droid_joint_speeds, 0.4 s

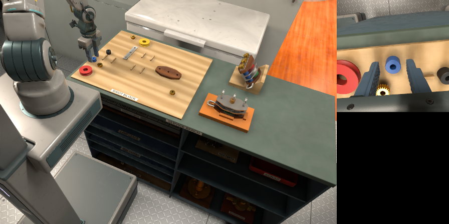R joints -33 46 -20 120 42 21 71, 465 121 834, 0 -1 -100, 100 -3 0, 40. Torso joints 586. Base. Camera -315 -535 1585, 62 20 -76, 38 -92 7

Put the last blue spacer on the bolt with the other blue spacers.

[0.02, 0.02, 0.02, 0.00, 0.01, -0.03, -0.01, 0.63, 0.000, 0.000, 0.000, 0.000]
